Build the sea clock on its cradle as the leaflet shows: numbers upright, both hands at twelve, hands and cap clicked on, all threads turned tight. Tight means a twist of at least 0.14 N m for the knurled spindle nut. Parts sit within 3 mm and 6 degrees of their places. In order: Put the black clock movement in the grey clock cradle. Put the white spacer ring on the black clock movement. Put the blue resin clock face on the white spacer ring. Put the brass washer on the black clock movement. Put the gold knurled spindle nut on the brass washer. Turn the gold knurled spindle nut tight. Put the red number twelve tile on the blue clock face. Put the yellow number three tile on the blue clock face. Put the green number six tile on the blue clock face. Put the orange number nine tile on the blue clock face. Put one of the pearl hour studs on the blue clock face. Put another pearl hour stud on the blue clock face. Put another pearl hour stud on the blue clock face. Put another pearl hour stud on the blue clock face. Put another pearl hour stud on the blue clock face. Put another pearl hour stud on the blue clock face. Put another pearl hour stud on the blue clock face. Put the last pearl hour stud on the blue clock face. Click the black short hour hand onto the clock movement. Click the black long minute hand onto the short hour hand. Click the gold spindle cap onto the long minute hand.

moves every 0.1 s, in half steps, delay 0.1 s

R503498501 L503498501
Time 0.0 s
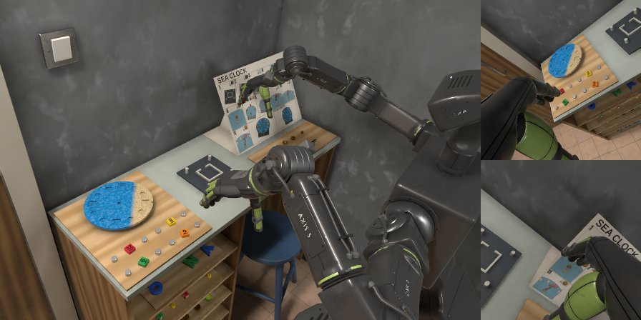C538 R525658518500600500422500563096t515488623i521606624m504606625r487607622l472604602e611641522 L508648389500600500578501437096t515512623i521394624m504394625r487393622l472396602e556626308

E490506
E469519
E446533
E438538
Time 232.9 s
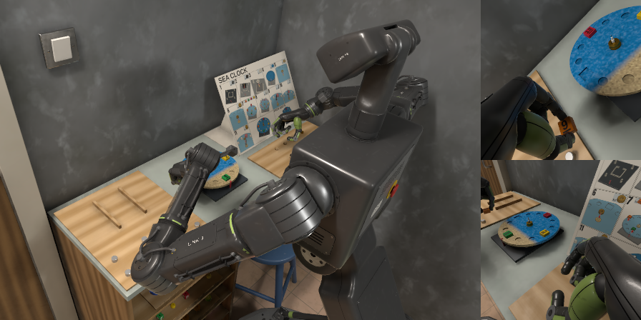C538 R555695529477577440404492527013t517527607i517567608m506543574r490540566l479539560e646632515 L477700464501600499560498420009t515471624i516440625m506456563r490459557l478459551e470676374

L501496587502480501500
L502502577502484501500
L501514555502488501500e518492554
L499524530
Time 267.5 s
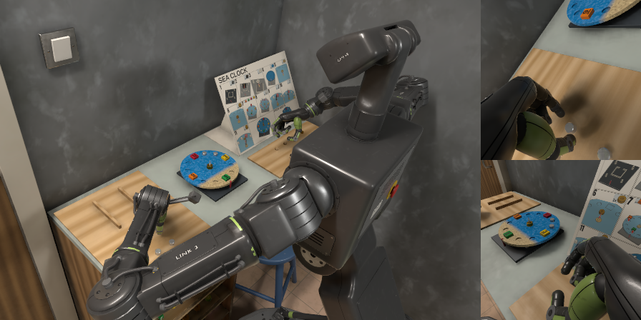C538 R555695529476577440404492527013t517527607i517567608m506543574r490540566l479539560e646632515 L457710432501600500529500404015t515475624i515432625m506457574r490460566l479461560e462650333

Le521542496
L501498498e523544501
Le526546503
Le530550504
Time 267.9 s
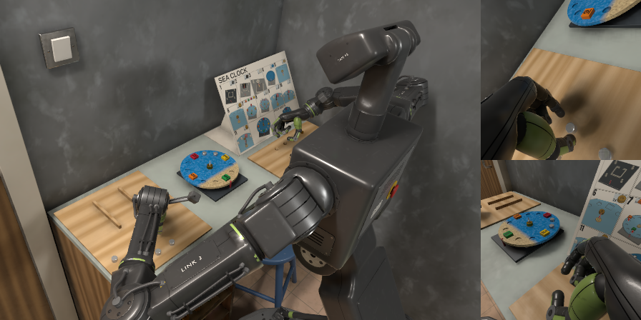C538 R555695529476577440404492527013t517527607i517567608m506543574r490540566l479539560e646632515 L457710432501600500529500404015t515475624i515432625m506457574r490460566l479461560e467659333

L500498497e532552508
L500498497500500503500e535552511
Le535552514
hold
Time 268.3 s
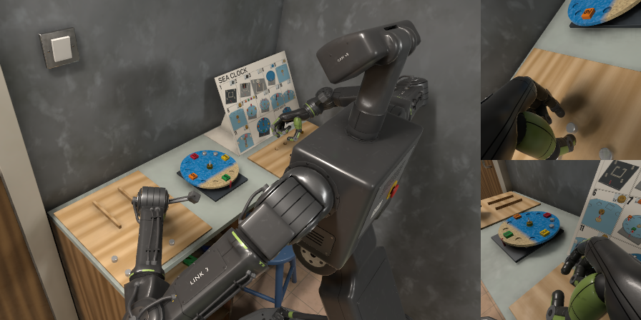C538 R555695529476577440404492527013t517527607i517567608m506543574r490540566l479539560e646632515 L457710432500600500529500404015t515475624i515432625m506457574r490460566l479461560e474670334

hold
hold
hold
L498506499500498500500
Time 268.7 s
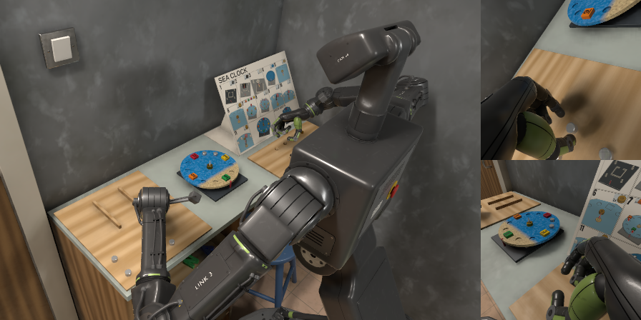C538 R555695529476577440404492527013t517527607i517567608m506543574r490540566l479539560e646632515 L457710432500600500529500404015t515475624i515432625m506457574r490460566l479461560e477674335

L498514499
L501516498
L500514497
L500508497
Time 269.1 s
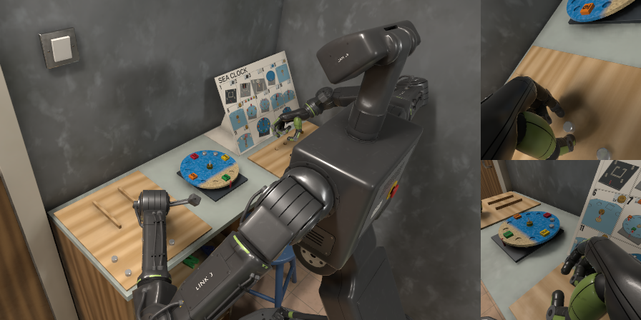C538 R555695529476577440404492527013t517527607i517567608m506543574r490540566l479539560e646632515 L457713432500600500530500405015t515475624i515432625m506457574r490460566l479461560e477675335

hold
hold
Lt500496500i500504500
hold
Lt500496500i500504500
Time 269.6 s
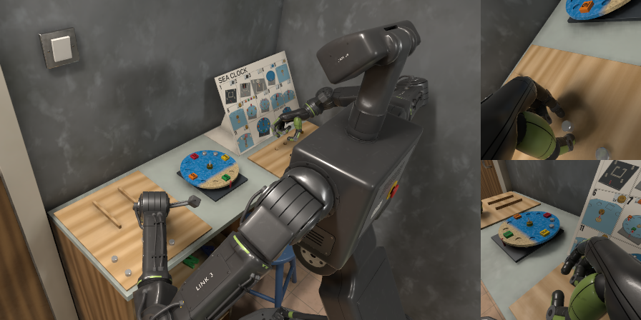C538 R555695529476577440404492527013t517527607i517567608m506543574r490540566l479539560e646632515 L457713432500600500530500405014t515474624i515433625m506457574r490460566l479461560e478675335

Lt499496500i500504500
Lt499496500i500504500
Lt500496500i501504500
Lt500496500i500504500
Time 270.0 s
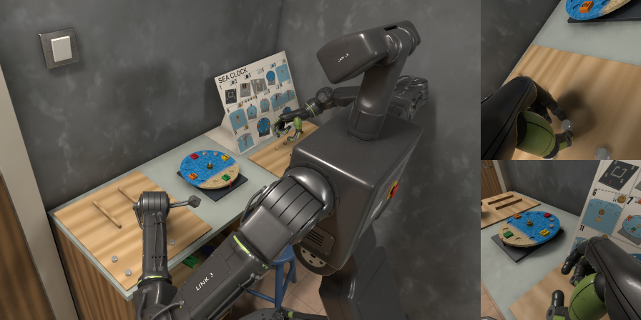C538 R555695529476577440404492527013t517527607i517567608m506543574r490540566l479539560e646632515 L457713432500600500530500405006t515468624i515438625m506457574r490460566l479461560e478675335

Lt500499500i500501500
Lt501495498i501505498m500500499l500500499
Lt501491497i501509497m500500497r500500497l501500497
L501496498t501489496i501510496
L501478498t501489497i502510497m500500497r500500497l501499497
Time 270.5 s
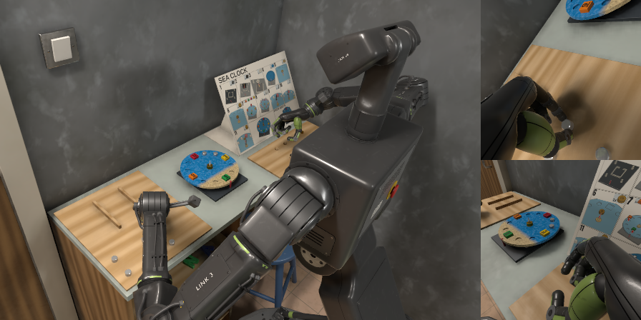C538 R555695529476577440404492527013t517527607i517567608m506543574r490540566l479539560e646632515 L457713432500600500530500405003t515466624i516440625m506456573r490460564l479461558e478675335

L502458501i502510497m500500497r500500497l501500497
L510444516500504500500i502511497m500500497l500500498
L523440535498508499500t501489497m500500497r500500497l500500498
L540456556498514499500m500500497r500500497l500500498
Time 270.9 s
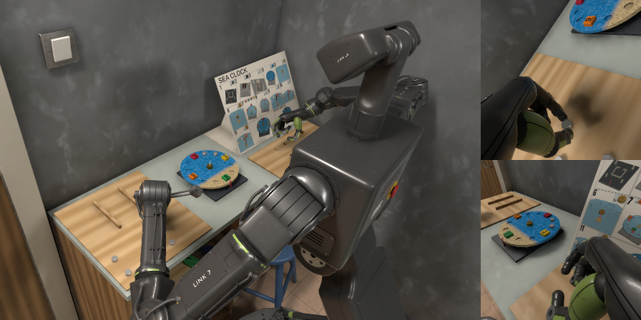C538 R555695529476577440404492527013t517527607i517567608m506543574r490540566l479539560e646632515 L458704435500600500528500404003t515466624i516440625m507456569r490460561l479461555e475674337

L550478572500518500500t501488496i501511496m500500497l500499498
L553490580500520500500m500500497r500499498l500499498
L556490580500522500500
L556490580503522500500m500500497r499499499l500499499
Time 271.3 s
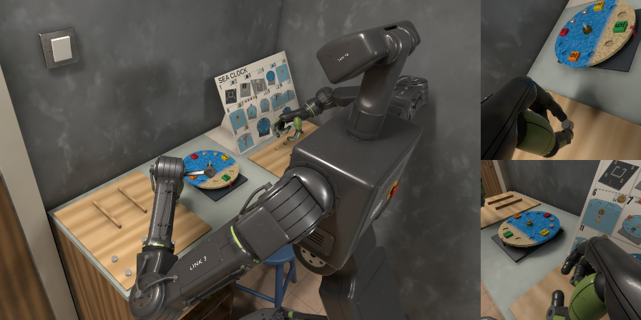C538 R555695529477577440404492527013t517527607i517567608m506543574r490540566l479539560e646632515 L469700451501600499515499401002t515466624i516440625m507456565r491459558l479460552e472677354

L556490580503520500500
L556490580500520500500m500499498r499499499l500499499
L555488578500522500500
L555488578502522501500
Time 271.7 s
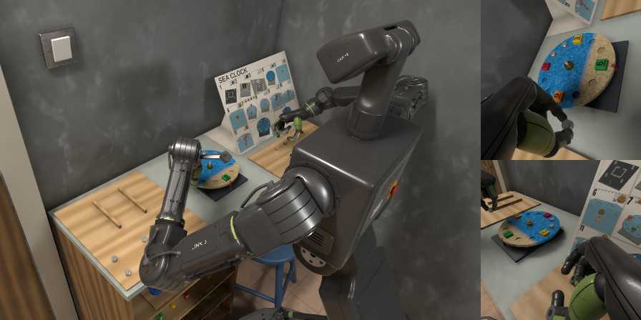C538 R555695529476577440404492527013t517527607i517567608m506543574r490540566l479539560e646632515 L482698469500600499499499400003t515466624i516440625m507455563r490458557l478459551e473679374

L556490580503520500500r500499499
L556490580503520500500
L556492580503520500500
L555496578500520500500
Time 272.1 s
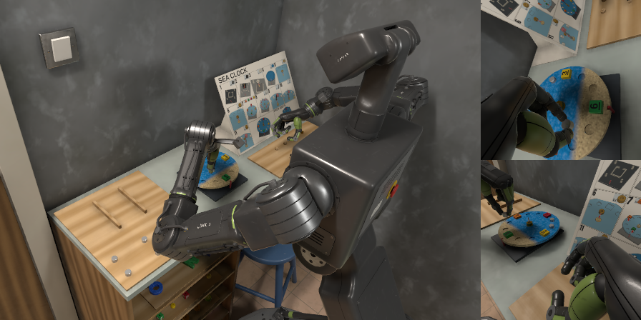C538 R555695529477577440404492527013t517527607i517567608m506543574r490540566l479539560e646632515 L494696487500600499483499401003t515466624i516440625m507455562r490458556l478458551e476677393

L553502577500520500500
L549512569503514500500
L541522557503508500500
L526530534e513488526
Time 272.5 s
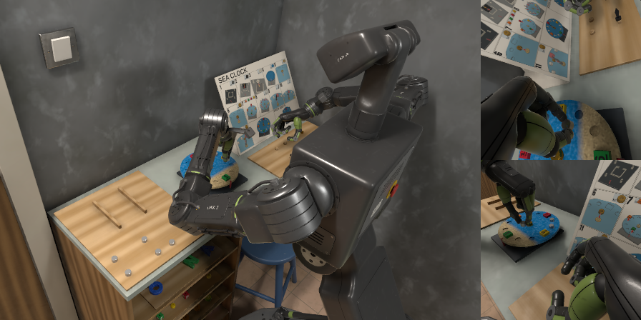C538 R555695529476577440404492527013t517527607i517567608m506543574r490540566l479539560e646632515 L505699504500600499471499404003t515466624i516440625m507455562r490457556l478458551e483672409

L511532515e495486509
L502522501e494494501
hold
hold
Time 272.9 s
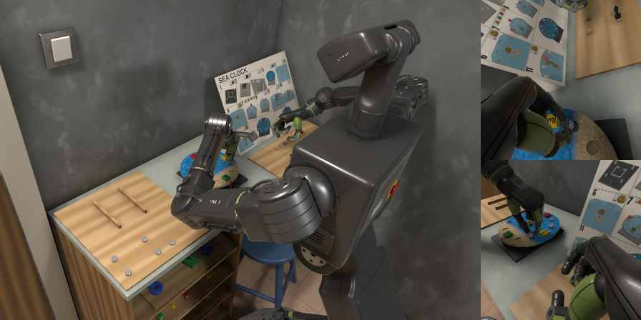C538 R555695529477577440404492527013t517527607i517567608m506543574r490540566l479539560e646631515 L508704508500600499470499405003t515466624i516440625m507455562r490457556l478458551e484670412

hold
L503500497503500500500
L504504495504500498500
L502506494
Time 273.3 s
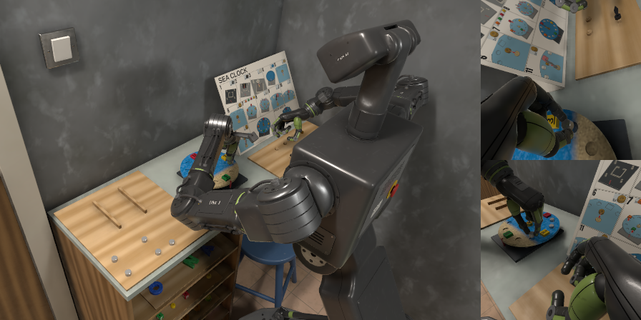C538 R555695529476577440404492527013t517527607i517567608m506543574r490540566l479539560e646631515 L508704508500600500470501405003t515466624i516440625m507455562r490457556l478458551e484671412

L501506496503500500500
L500506497
L500504497
hold
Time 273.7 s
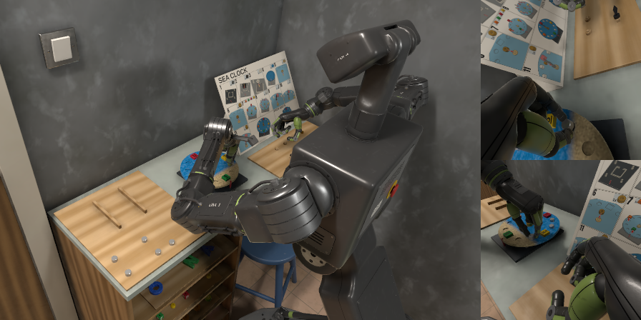C538 R555695529476577440404492527013t517527607i517567608m506543574r490540566l479539560e646632515 L508706507501600502470502405003t515466624i516440625m507455562r490457556l478458551e484672411

hold
L500498497
hold
Lt500492498i501509497
Lt500497499i500503499
Lt500501500i500499500
Lt500503500i499497500
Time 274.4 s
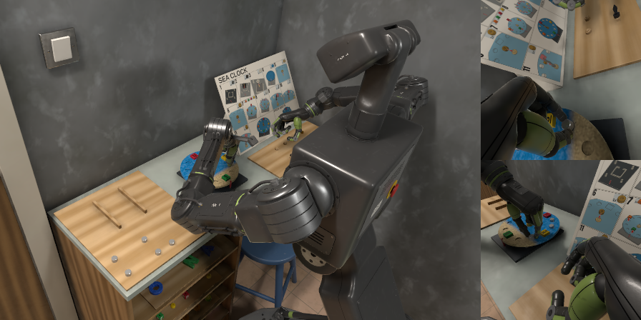C538 R555695529476577440404492527013t517527607i517567608m506543574r490540566l479539560e646632515 L508706507501600502470502405004t515466624i516440625m507455562r490457556l478458551e484672411

Lt500505500i499495500
Lt501507500i500493500m500501505r500500503l500501504
Lt500505500i500495500m500501504r500501504l500501503
Lm500501508r500502507l501502505
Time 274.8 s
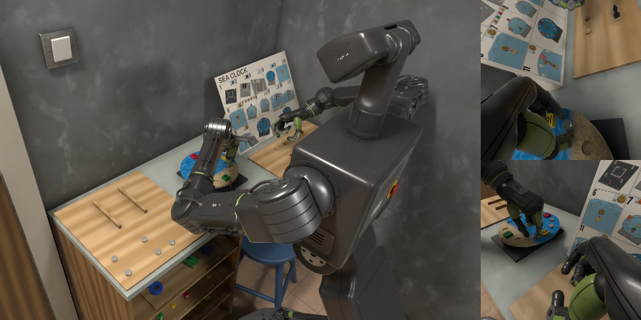C538 R555695529476577440404492527013t517527607i517567608m506543574r490540566l479539560e646632515 L508706507501600502470502405010t515470624i515436625m507455563r490457556l478459551e484672411

Lm500500505r500501504l500500503
L500496497r500500504l500500503
L500492497m499500502r500500502l500500503
L501476496m499500502r500500502l500500502
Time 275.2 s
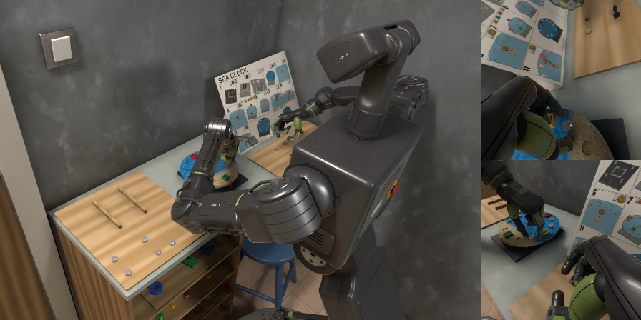C538 R555695529476577440404492527013t517527607i517567608m506543574r490540566l479539560e646632515 L508706507501600502470502405015t515474624i515432625m507456570r490459562l478460556e484672411

L498460490m500500502r500500502l501500501
L485460465500494500500m500500502l501500501
L472470436500486500500m500500502r500501501
L462484417498478499500l500501501
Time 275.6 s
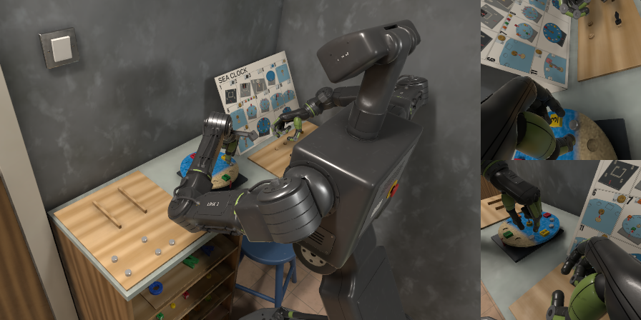C538 R555695529476577440404492527013t517527607i517567608m506543574r490540566l479539560e646631515 L507700504501600502472502404015t515474624i515432625m506457573r490459565l479460559e482671409

L458496409498470499500
L458504406497466500500
L460506407497466500500
L460504407498466499500
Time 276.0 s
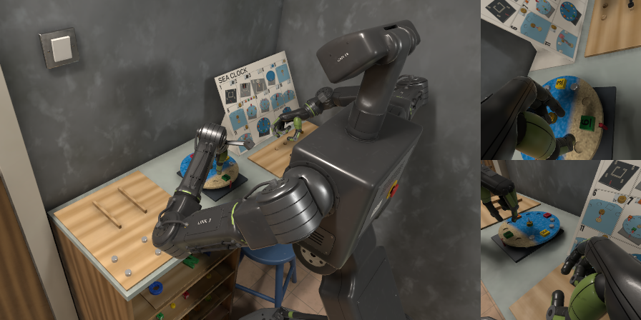C538 R555695529476577440404492527013t517527607i517567608m506543574r490540566l479539560e646631515 L498699486500600502492502400015t515474624i515432625m506457574r490460566l478461560e476676392

L458504406498466499500
L458504406497466500500
L457504408497466500500
L457504408500466500500
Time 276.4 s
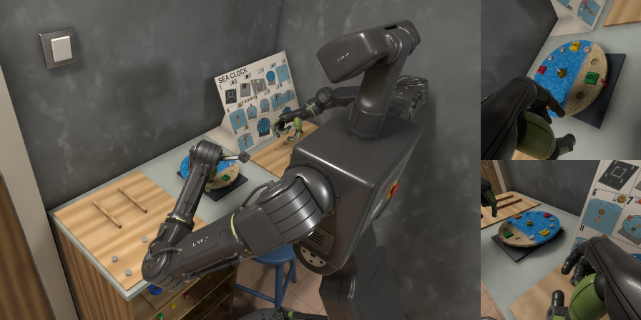C538 R555695529476577440404492527013t517527607i517567608m506543574r490540566l479539560e646632515 L489700466500600501518501402015t515474624i515432625m506457574r490460566l478461560e473680373

L458504406500466500500
L458504406497466500500
L458504409497468500500e501476413
L458504409498470499500
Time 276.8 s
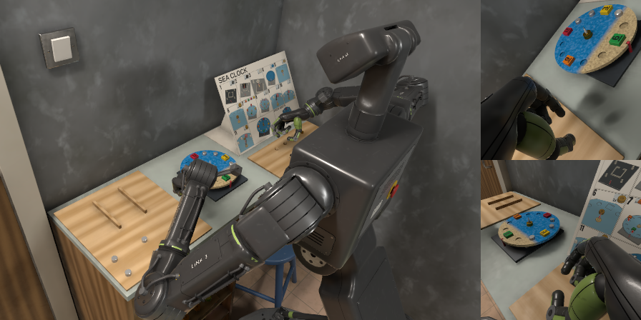C538 R555695529476577440404492527013t517527607i517567608m506543574r490540566l479539560e646632515 L479701446500600501542501409015t515474624i515432625m506457574r490460566l478461560e474679353

L460506410498476499500
L464516421500486500500
L472524436
L482534459
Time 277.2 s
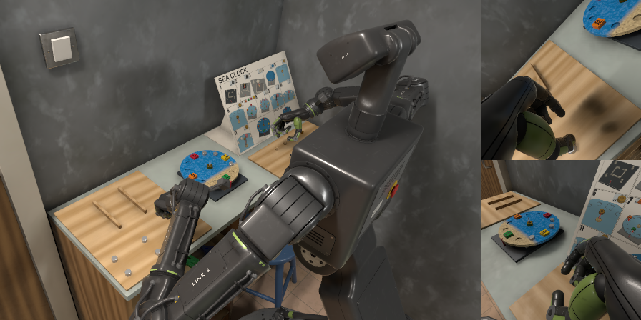C538 R555695529476577440404492527013t517527607i517567608m506543574r490540566l479539560e646632515 L471702429500600501557500418015t515474624i515432625m506457574r490460566l478461560e475670332

L491536482
L498524493
hold
hold
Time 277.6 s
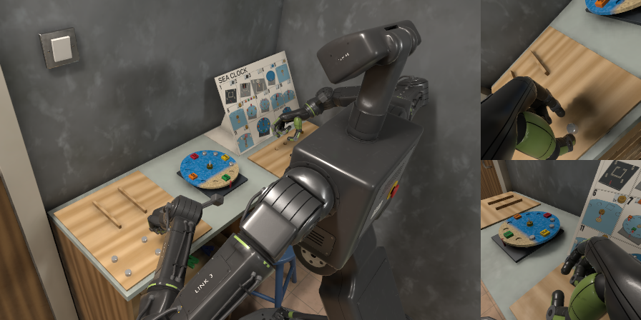C538 R555695529476577440404492527013t517527607i517567608m506543574r490540566l479539560e646632515 L468710422500600501558501418015t515474624i515432625m506457574r490460566l478461560e478667325

hold
hold
L500498500
hold
L500498500
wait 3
L500506497497500500500
L500516497
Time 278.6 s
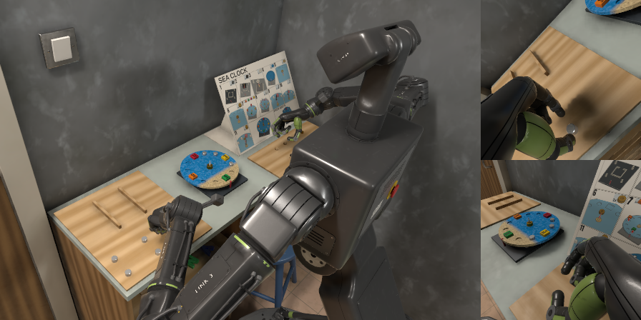C538 R555695529476577440404492527013t517527607i517567608m506543574r490540566l479539560e646632515 L468710422500600500558500418015t515474624i515432625m506457574r490460566l478461560e478667325

L500518497
L500516497
hold
hold
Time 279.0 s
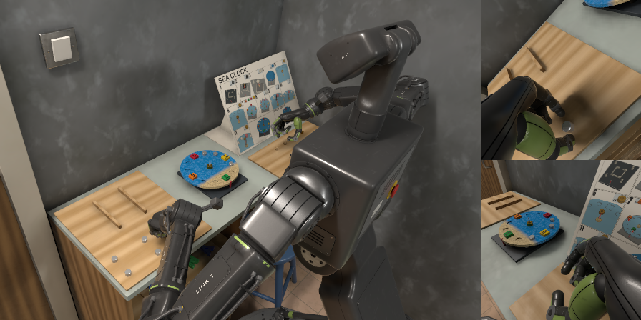C538 R555695529476577440404492527013t517527607i517567608m506543574r490540566l479539560e646632515 L468713422500600499558499418015t515474624i515432625m506457574r490460566l478461560e479668325

hold
Lt500496500i500505500
hold
Lt500496500i500505500
Lt500496500i500505500
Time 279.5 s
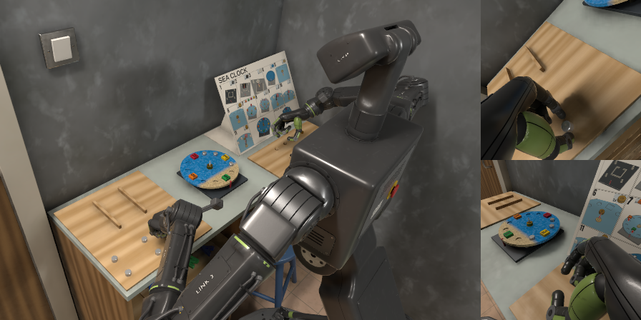C538 R555695529476577440404492527013t517527607i517567608m506543574r490540566l479539560e646632515 L468713422500600499558500418010t515471624i515436625m506457574r490460566l478461560e479668325

Li500505500
Lt500497500i500505500
Lt500496500
Lt501496499i501504498
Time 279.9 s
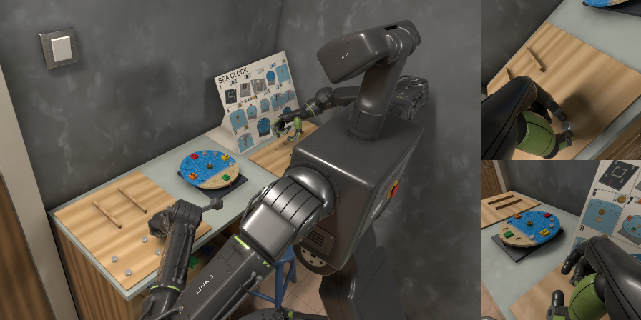C538 R555695529476577440404492527013t517527607i517567608m506543574r490540566l479539560e646632515 L468713422500600499558500418005t515468624i515440626m506457574r490460566l478461560e479668325

L500500497t501492498i502509497m500500497r500499498l501499498
Lt501488496i502513495r500500497
L501488498i502512496m500500497r500500497l501499497
L501466498t501487496i502512496m500500497r500500497
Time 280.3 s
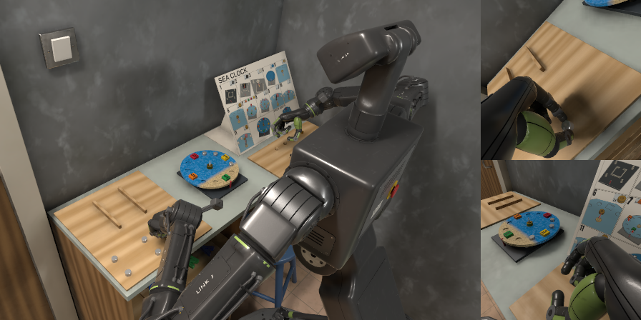C538 R555695529476577440404492527013t517527607i517567608m506543574r490540566l479539560e646632515 L468713422500600499558499418003t515467624i516441625m506456572r490460564l479460558e479668325

L507450511m500500497r500500497l500500498
L516442531m500500497r500500497l500500498
L528452557
L540474577m500500497r500499497l500499498
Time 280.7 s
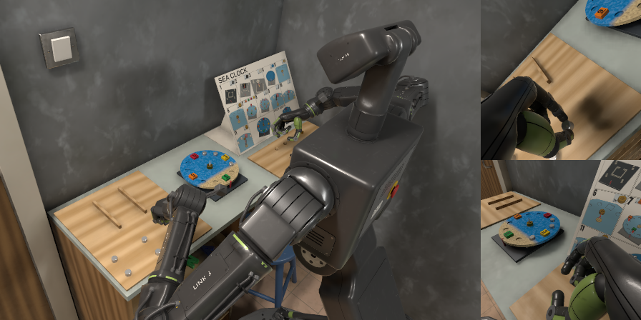C538 R555695529476577440404492527013t517527607i517567608m506543574r490540566l479539560e646632515 L470703427500600500558500418003t515467624i516441625m506456568r490460560l479460555e476669330

L547490588
L550494590m500500497r500499497l500499498
L550494590e509532618
L550494587m500499497r500499498l500499498e513522614
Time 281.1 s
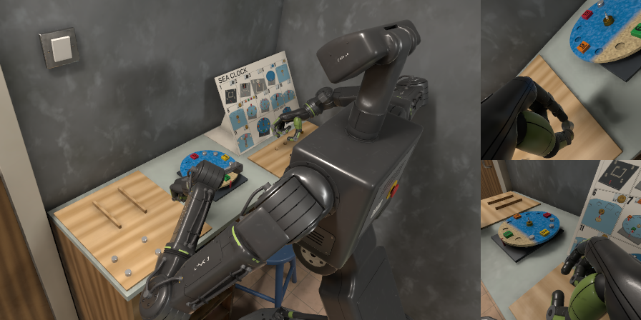C538 R555695529477577440404492527013t517527607i517567608m506543574r490540566l479539560e646632515 L481701446500600499558499418003t515467624i517441625m506456565r490459557l478459553e476681355

L550496587e519516609
L550496587
L549494589
L549494589501498498500
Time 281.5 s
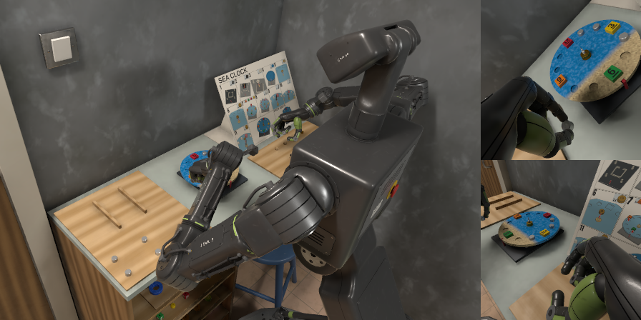C538 R555695529476577440404492527013t517527607i517567608m506543574r490540566l479539560e646632515 L492700466500600499558499418004t515467624i517441625m506455563r490458556l478458551e480685379

L550494587
L550494587
L547496582e533480579
L543502577e518468569
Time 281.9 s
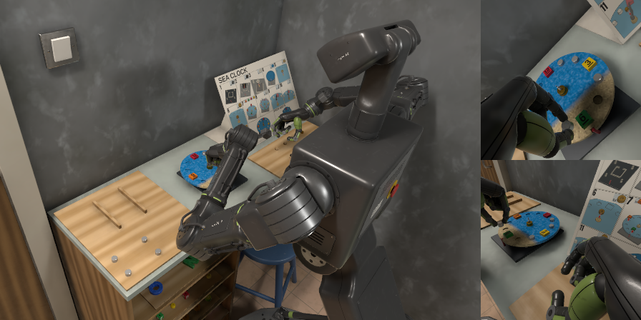C538 R555695529476577440404492527013t517527607i517567608m506543574r490540566l479539560e646632515 L501699484501600498558498419004t515467624i516441625m506455563r490458556l478458551e489683400

L533512558e503466549
L519524531e493476525
L507526511e491488508
L502514501t502487496i501512496r499499500
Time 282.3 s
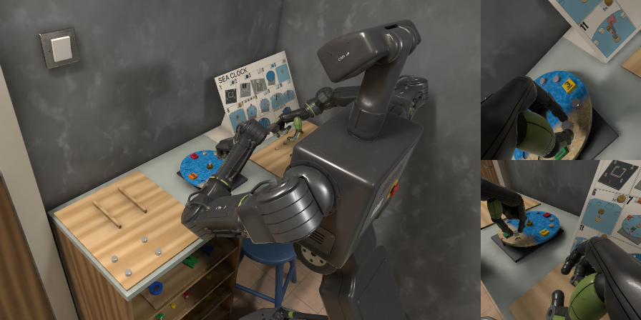C538 R555695529476577440404492527013t517527607i517567608m506543574r490540566l479539560e646632515 L509703497500600498558499419004t515467624i517441625m506455563r490458556l478458551e490677411

hold
hold
hold
L500500497e496494505
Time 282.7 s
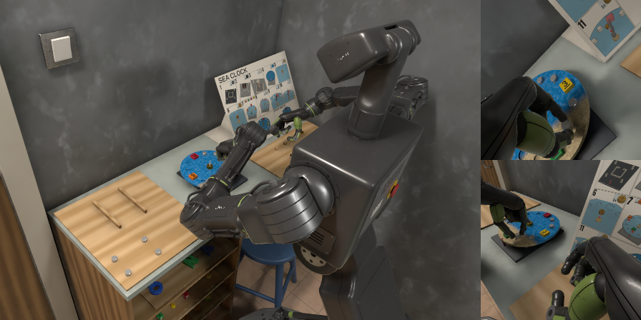C538 R555695529476577440404492527013t517527607i517567608m506543574r490540566l479539560e646632515 L509704497500600499558499419004t515467624i516441625m506455563r490457556l478458551e490677411

L499504494497500500500e492488506
L499504494e491486508
L500504497e491488505
L500506497e492490504
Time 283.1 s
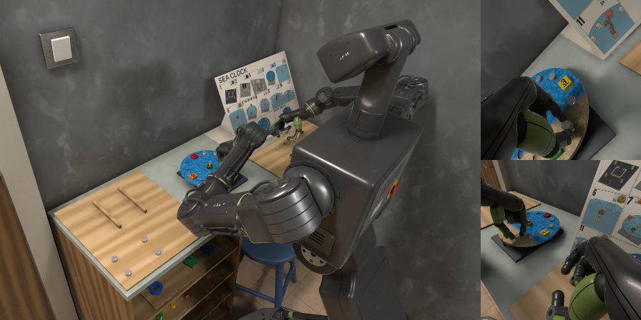C538 R555695529476577440404492527013t517527607i517567608m506543574r490540566l479539560e646632515 L509706497500600498558498419004t515467624i516441625m506455563r490457556l478458551e488675411

L500504497e493490505
L500502497
hold
hold
Lt501494498i501506498
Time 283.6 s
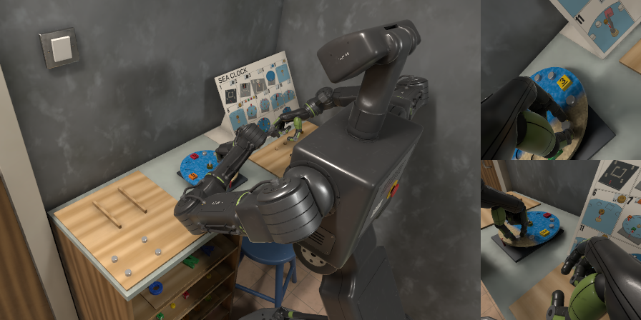C538 R555695529476577440404492527013t517527607i517567608m506543574r490540566l479539560e646632515 L509706497500600498558498419004t515467624i516441625m506455563r490457556l478458551e486673411

Lt500501500i500501500
Lt500502500i500498500
Lt500503500i499495500
Lt500506500i499491500m500500502r500501502l500501501
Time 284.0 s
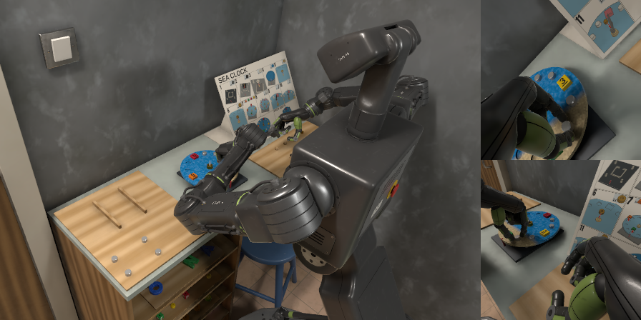C538 R555695529476577440404492527013t517527607i517567608m506543574r490540566l479539560e646632515 L509706497500600498558498419007t515470624i516441625m506455563r490457556l478458551e486673411

Lt500506500i499490500m500503504r501503503l501502505
Lt500503500i499490500m500500505r500502506l500501503
Lm500500504l501502505
L501498498i500495501m500498505r500500503l501501504
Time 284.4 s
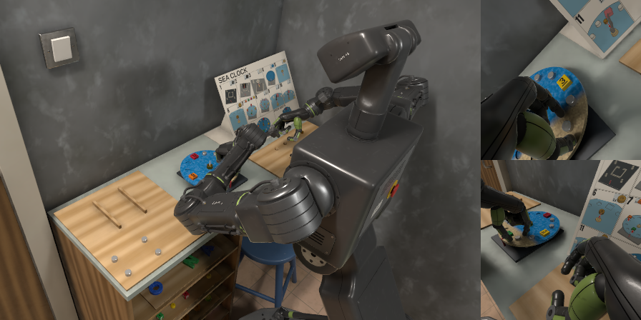C538 R555695529476577440404492527013t517527607i517567608m506543574r490540566l479539560e646632515 L509707497500600498558498419016t515475624i515431625m506456567r490460561l478459555e486673411

Lm500500506r500500502e495490506
L500486497i500498501r500500502e484476510
L497468495i500500501m500501503r500500502l500500502e481470513
L487456481498502499500i500503500r500500502
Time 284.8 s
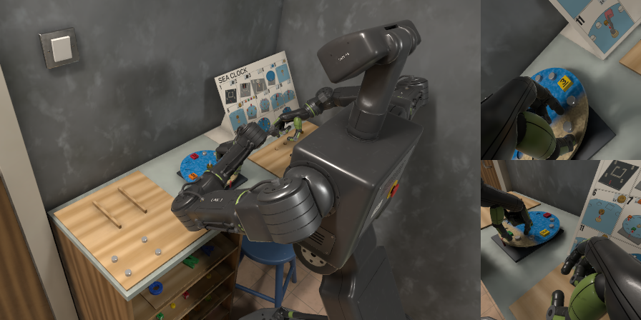C538 R555695529476577440404492527013t517527607i517567608m506543574r490540566l479539560e646632515 L509705497500600498558498419018t515475624i515427626m507456573r490460564l479461559e484671412

L469460456500504500500i500504499r500500502l500500501
L450476435500504500500i500504499
L440492422500506500500
L437500420500508500500
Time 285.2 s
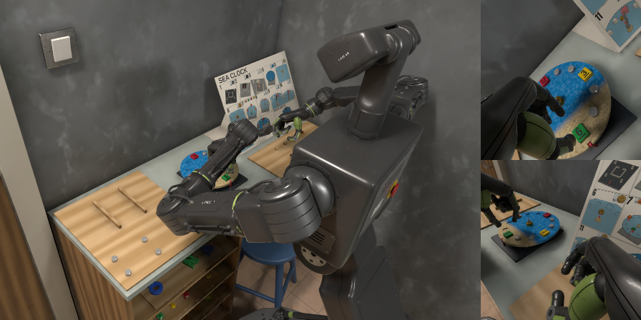C538 R555695529476577440404492527013t517527607i517567608m506543574r490540566l479539560e646632515 L502698489500600498557498418016t515474624i515431625m507457574r490460566l478461560e477668406

L438504418500510500500
L438504421501508498500
L439504419501508498500
L438502418502508501500
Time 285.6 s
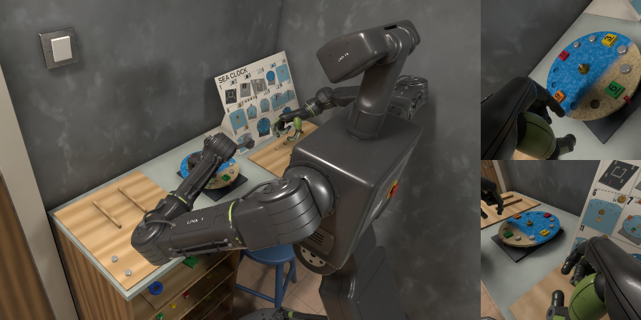C538 R555695529476577440404492527013t517527607i517567608m506543574r490540566l479539560e646632515 L487699470500600499551499414015t515474624i515432625m507457574r490460566l479461560e467669385

L438502418502508501500
L437504420500508500500
L437504420500510500500
L437504420501510498500
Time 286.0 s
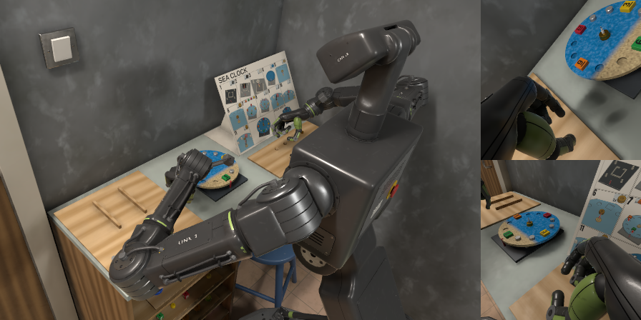C538 R555695529476577440404492527013t517527607i517567608m506543574r490540566l479539560e646632515 L473700453500600499545500411015t515474624i515432625m507457574r490460566l479461560e462665361

L438502418501508498500
L439502419500506500500
L438504421500506500500
L442510426500506500500
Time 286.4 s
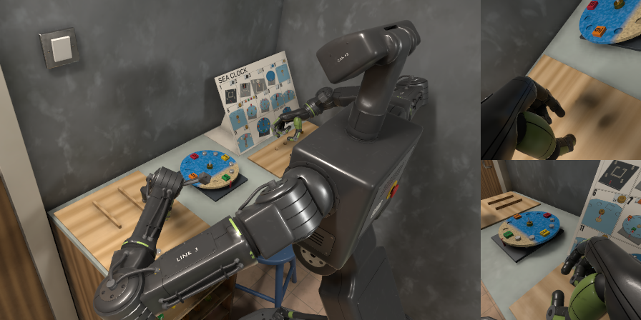C538 R555695529476577440404492527013t517527607i517567608m506543574r490540566l479539560e646632515 L459701436500600500540500408015t515474624i515432625m507457574r490460566l479461560e462655339

L450520435
L466530454
L482536475
L493530489
